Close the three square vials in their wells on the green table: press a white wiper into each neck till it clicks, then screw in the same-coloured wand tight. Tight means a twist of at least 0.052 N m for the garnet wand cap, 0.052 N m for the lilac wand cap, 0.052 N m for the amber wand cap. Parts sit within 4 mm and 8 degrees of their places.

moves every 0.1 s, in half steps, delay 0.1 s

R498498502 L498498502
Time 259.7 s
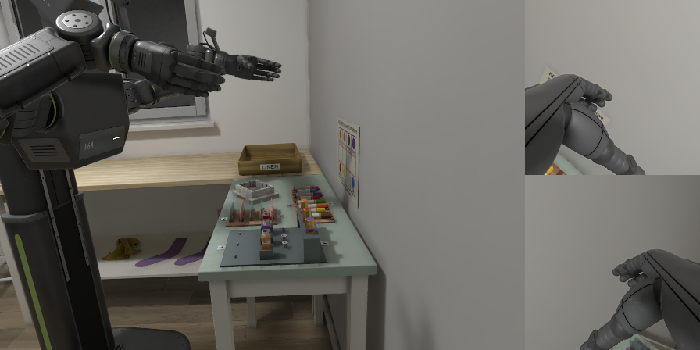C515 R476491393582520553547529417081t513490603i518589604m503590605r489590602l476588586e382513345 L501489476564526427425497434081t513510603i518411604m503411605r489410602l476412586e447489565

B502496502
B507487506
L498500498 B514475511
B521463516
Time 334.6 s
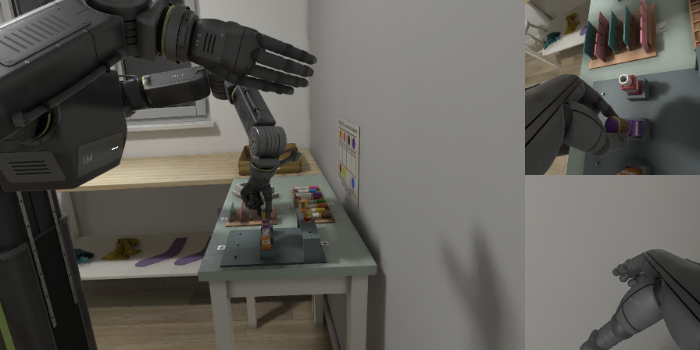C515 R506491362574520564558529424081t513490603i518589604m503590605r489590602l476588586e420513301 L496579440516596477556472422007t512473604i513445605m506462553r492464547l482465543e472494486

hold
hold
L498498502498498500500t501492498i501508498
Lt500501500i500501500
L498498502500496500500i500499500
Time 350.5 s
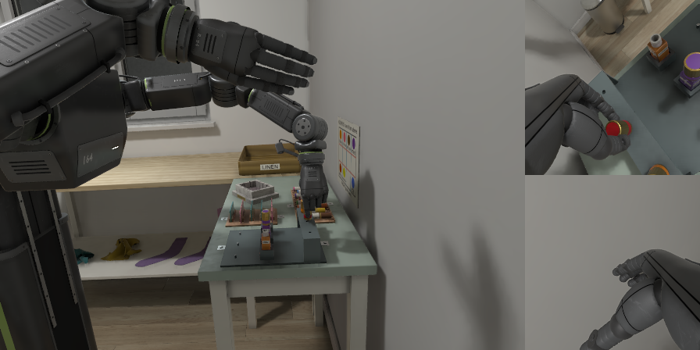C515 R506491362574520564558529424081t513490603i518589604m503590605r489590602l476588586e419513301 L523575439501594534504466594010t513477604i513446606m505463554r492465549l482465544e473499488

L494408508502412496500e482424533
L481412517500386496500e475420547
L460436532500368494500e468432566
L440464543498360494500e463452582
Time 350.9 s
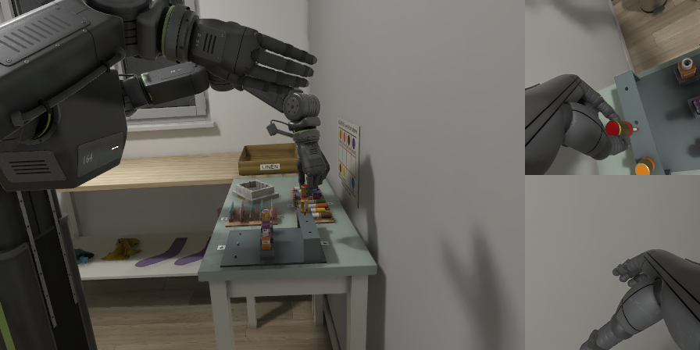C515 R506491362574520564558529424081t513490603i518589604m503590605r489590602l476588586e419513301 L522562440487594532460465585009t513477604i513447606m505463554r492465549l482465544e470488493

L425484552496358494500e463468582
L419492554494358492500e466480574
L417496557494358492500e466490570
L419498556494362492500e471498560
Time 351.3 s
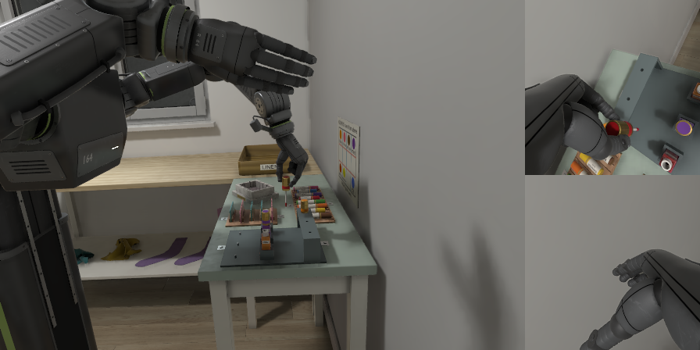C515 R506491362574520564558529424081t513490603i518589604m503590605r489590602l476588586e419513301 L510559447471595514411468534009t513477604i513447606m505463554r492465549l482465544e464481506

L429500550494380494500e478500543
L444500541496406494500
L464500526498440498500
L481500515
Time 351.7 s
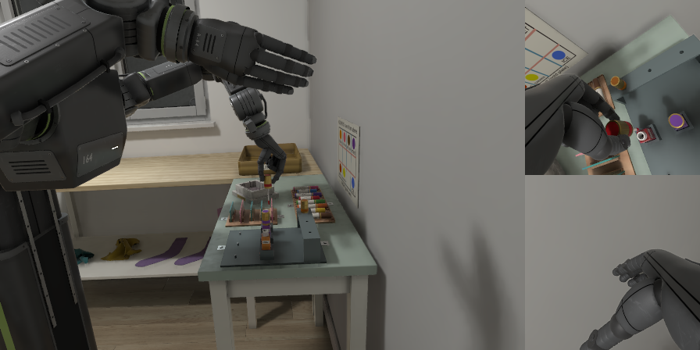C515 R506491362574520564558529424081t513490603i518589604m503590605r489590602l476588586e419513301 L499559454473596493407472476009t513477604i513447606m505463554r492465549l482465544e460480515

hold
hold
hold
hold
L496502502502494500500
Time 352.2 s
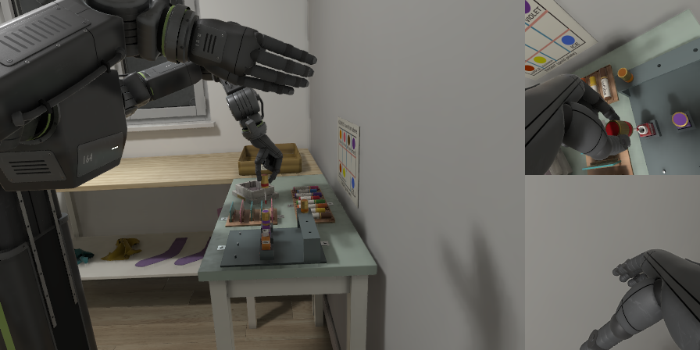C515 R506491362574520564558529424081t513490603i518589604m503590605r489590602l476588586e420513301 L498559455473596491410471468009t513477604i513447606m505463554r492465549l482465544e459480516

L496508502504488500500
L496516502504472500500
L496522502504456500500
L496528504502434500500e522512467
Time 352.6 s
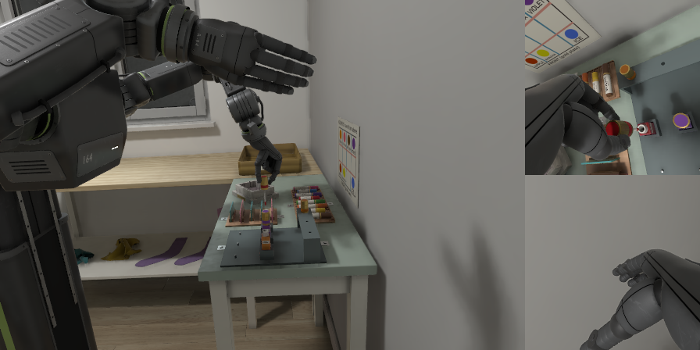C515 R506491362574520564558529424081t513490603i518589604m503590605r489590602l476588586e420513301 L498561455474596490413472460009t513477604i513447606m505463554r492465549l482465544e460480514

L496534506502416500500e525504453
L494540506500400498500e525500443
L494544506502390498500e526496435
L494546506502382498500e526504435
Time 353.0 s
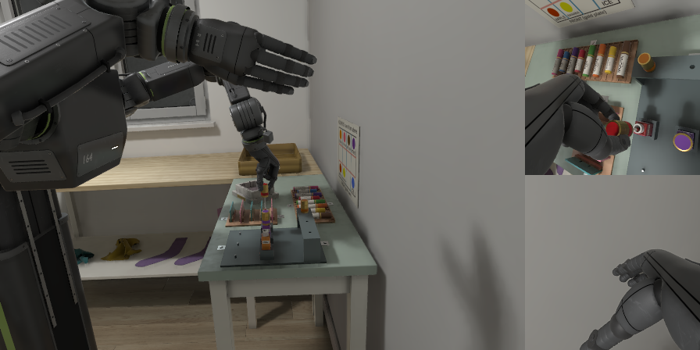C515 R506491362574520564558529424081t513490603i518589604m503590605r489590602l476588586e420513301 L497567455480596480440472425009t513477604i513447606m505463554r492465549l482465544e464481508

L494546506502382500500e523514447
L492542504500388500500e520526461
L492538504500400500500e516522467
L492530502500420498500e512508465
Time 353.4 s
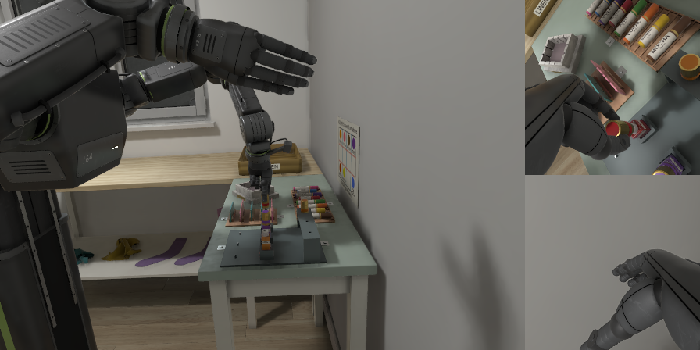C515 R506491362574520564558529424081t513490603i518589604m503590605r489590602l476588586e420513301 L497574456496596472496472404009t513477604i513447606m505463554r492465549l482465544e467483500

L494524502500444498500e508494460
L496514502500468500500e504486466
L498506502500484500500e503494478
hold
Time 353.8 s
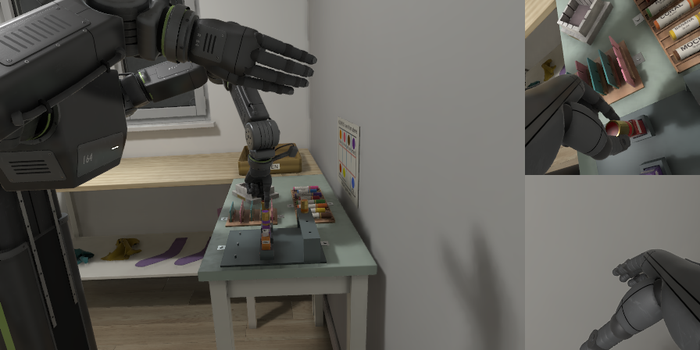C515 R506491362574520564558529424081t513490603i518589604m503590605r489590602l476588586e419513301 L497578456505596473525472407009t513477604i513447606m505463554r492465549l482465544e469483494

hold
hold
L500500502500528500500
L502500502500560500500
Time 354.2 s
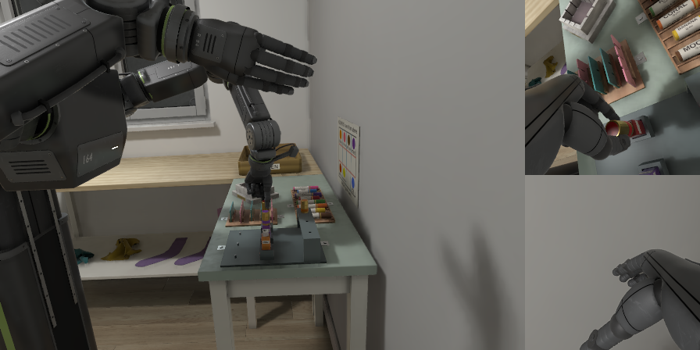C515 R506491362574520564558529424081t513490603i518589604m503590605r489590602l476588586e419513301 L497578456505596473526472408009t513477604i513447606m505463554r492465549l482465544e469482493

L504500500500598500500
L504500500500624500500e494504532
L504500498500640500500e491518554
L504500496498646500500e488534571
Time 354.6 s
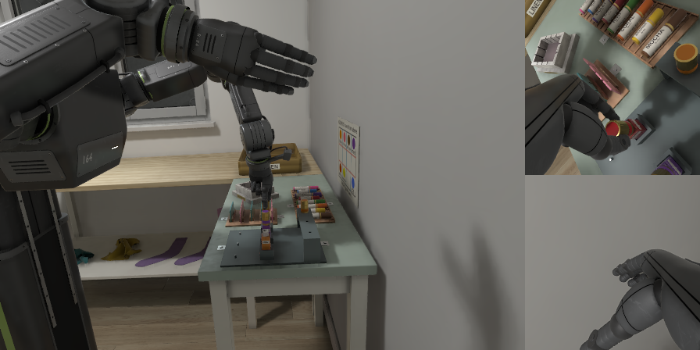C515 R506491362574520564558529424081t513490603i518589604m503590605r489590602l476588586e419513301 L497578456491596474477472407009t513477604i513447606m505463554r492465549l482465544e468481495

L504500494498648500500e483546585
L502500494498650500500e479556589
L500500494500650498500e475564589
L498500496500650498500
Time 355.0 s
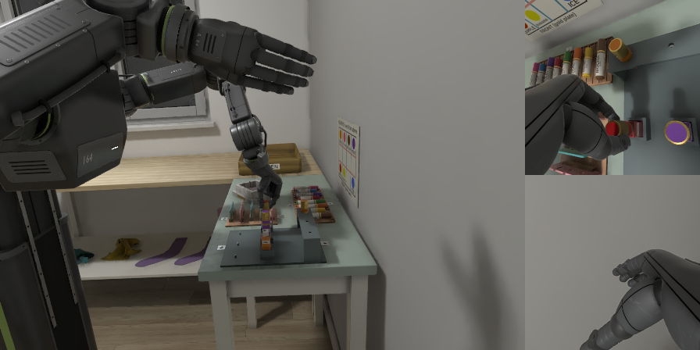C515 R506491362574520564558529424081t513490603i518589604m503590605r489590602l476588586e420513301 L498578455474596489417471453009t513477604i513447606m505463554r492465549l482465544e466487507

L496500496500648498500e472538565
L494500496498650500500
L494500496498650500500
L494500496498650500500
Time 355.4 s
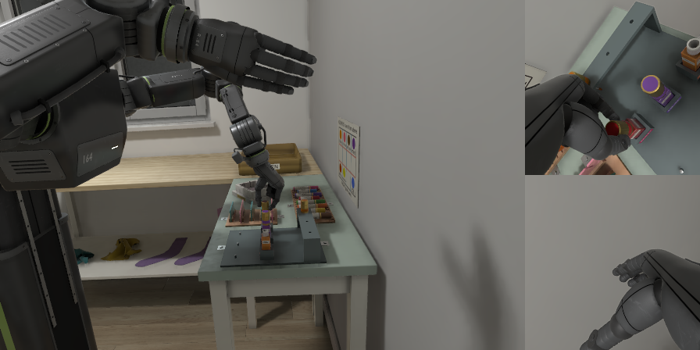C515 R506491362574520564558529424081t513490603i518589604m503590605r489590602l476588586e419513301 L497578455474596512409471529009t513477604i513447606m505463554r492465549l482465544e462493518

L492500496498650500500
L492500498498650500500
L492500500498650500500
L492500502498652500500
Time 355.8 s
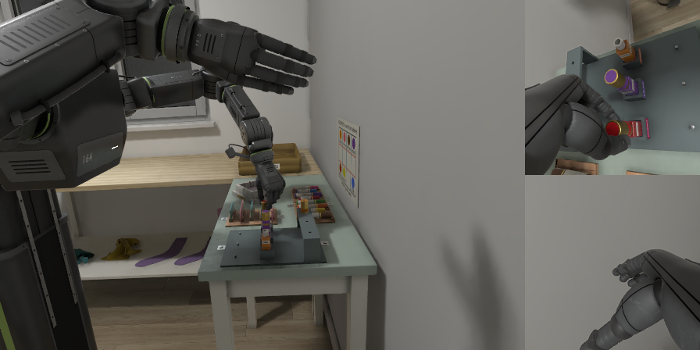C515 R506491362574520564558529424081t513490603i518589604m503590605r489590602l476588586e419513301 L497578455487596526450471582009t513477604i513447606m505463554r492465549l482465544e460495521

L490500503498652502500
L490500503498652502500
L492502506498652502500e520532467
L492500506498652502500e524514457
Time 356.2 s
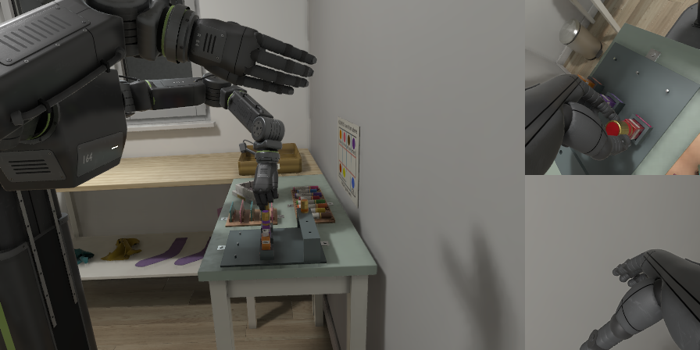C515 R506491362574520564558529424081t513490603i518589604m503590605r489590602l476588586e419513301 L496578455510596527525471592009t513477604i513447606m505463554r492465549l482465544e461501520

L494500508498652502500e529500448
L496500508500652502500e532474436
L498500508500652502500e530460432
L500500508500652502500e526452431
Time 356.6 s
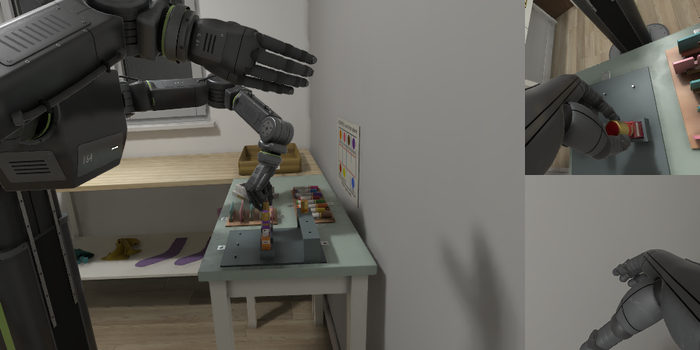C515 R506491362574520564558529424081t513490603i518589604m503590605r489590602l476588586e420513301 L496578455527596508589472535009t513477604i513447606m505463554r492465549l482465544e465502513

L501500510500652502500e522454433
L502500508500648502500e515458443
L502500508500632500500e510468457
L502500506500610500500
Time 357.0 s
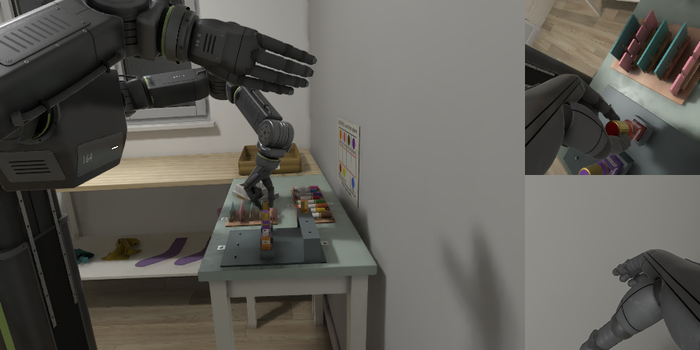C515 R506491362574520564558529424081t513490603i518589604m503590605r489590602l476588586e419513301 L496579455524596486587472458009t513477604i513448606m505463554r492465549l482465544e469494503

L502500504500574500500
hold
hold
L498500502
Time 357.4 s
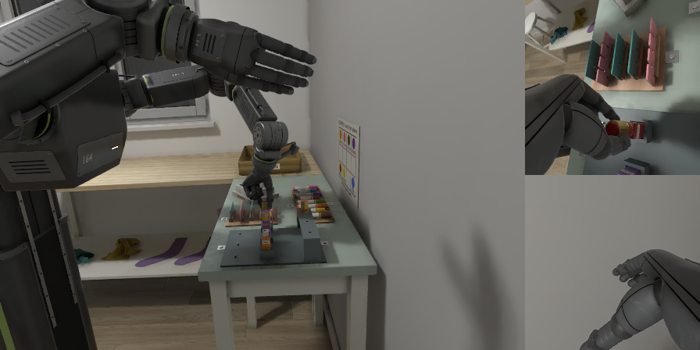C515 R506491362574520564558529424081t513490603i518589604m503590605r489590602l476588586e419513301 L497579456516596477563472428009t513477604i513448606m505463554r492465549l482465544e469492500

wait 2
Lt500496499i500504499
L498500502500498500500t501500500i500500501
L498500500500496500500t500501500i500499500
L498500498500492500500t500502500i500499500
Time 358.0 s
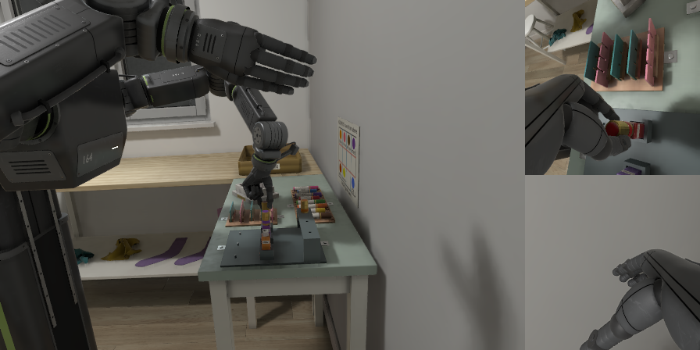C515 R506491362574520564558529424081t513490603i518589604m503590605r489590602l476588586e419513301 L497579456516596477563472427011t513478604i513446606m505463554r492465549l482465544e469492500

L498500498500468500500t500502500i500498499
L496500498500440498500t500503500i500497500e502506498
L496500498502404498500t500505500i500493499m500501502r500500502l500501502
L496498498502378498500t500503500m500501504e497508514
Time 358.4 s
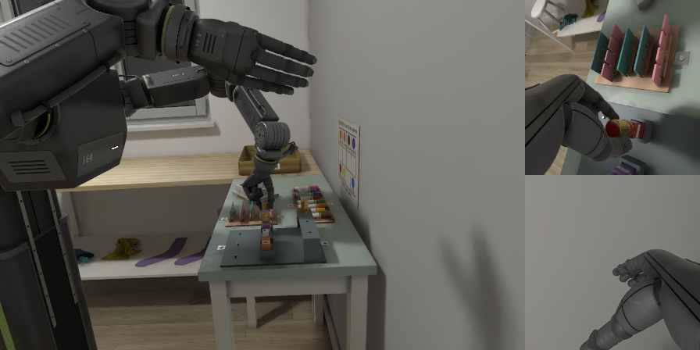C515 R506491362574520564558529424081t513490603i518589604m503590605r489590602l476588586e419513301 L497579455520596481576472441015t513481604i513444606m505463554r492465549l482465544e470493500

L496498496502362498500t499500500i500496500m500500505r500501505
L496498496500354498500m500500505l501502503e490502530
L496498494500352498500m500500504r500501504
L498498496500350500500i500501500m500500503e483512547
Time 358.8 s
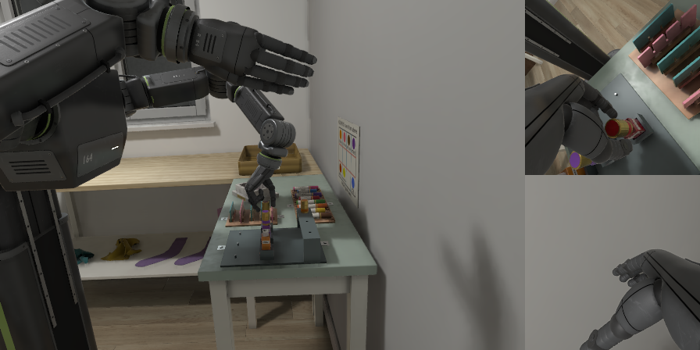C515 R506491362574520564558529424081t513490603i518589604m503590605r489590602l476588586e419513301 L497579455529596501596471507018t513482604i513439606m505463560r492466553l482467547e469493503

L500498496502350500500l500500501e481520553
L502498498500350502500r500500501
L502498498500350500500l500500501e475506553
L502498498500350500500e475506549
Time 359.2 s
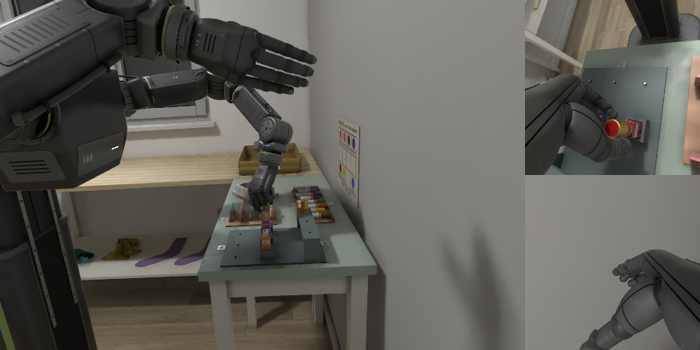C515 R506491362574520564558529424081t513490603i518589604m503590605r489590602l476588586e419513301 L497579455518596523560471575018t512481604i513439606m505463562r492466555l482468549e466495511

L502498498498350500500l500499501e475506545
L504498498498350498500e476508543
L504498500498350498500e480506533
L504498502498350498500e485508525
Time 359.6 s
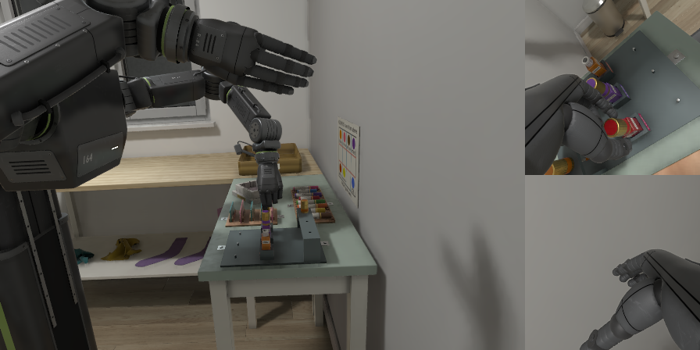C515 R506491362574520564558529424081t513490603i518589604m503590605r489590602l476588586e419513301 L497579455496595529487470595018t512481604i513440606m505463562r492466555l482467550e462495518

L504498502498350498500
L504498502498350498500
L506498504498348496500
L504498504498348496500e513508483
